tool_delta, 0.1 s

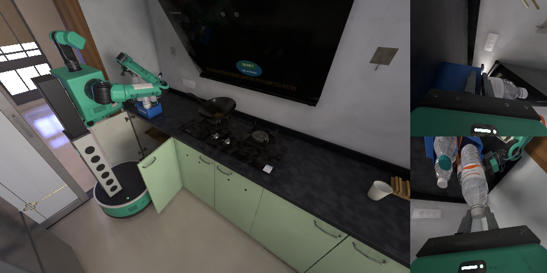R -635 494 1504, 0 78 63, -100 -6 7, 30. L -640 789 1616, 97 0 23, 0 -100 0, 14. Base. Camera 1687, -2 63 78, 100 3 0

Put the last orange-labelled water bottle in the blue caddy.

R503503511506503496470 L500497499501500500486 B500500500
